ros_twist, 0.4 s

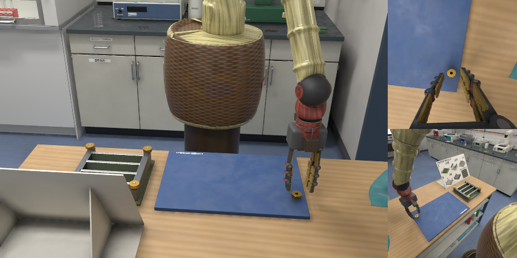R 398 -545 64, 0 0 -100, 92 38 0, 46. Base. Camera 407 -1542 749, -26 84 -48, 95 30 0

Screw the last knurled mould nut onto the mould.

twist: {linear: {x: -0.005, y: 0.001, z: 0.000}, angular: {x: 0.00, y: 0.00, z: 0.00}}
gripper: {position: 0.046}
cmd_vel: {linear: {x: 0.000, y: 0.000}, angular: {z: 0.000}}
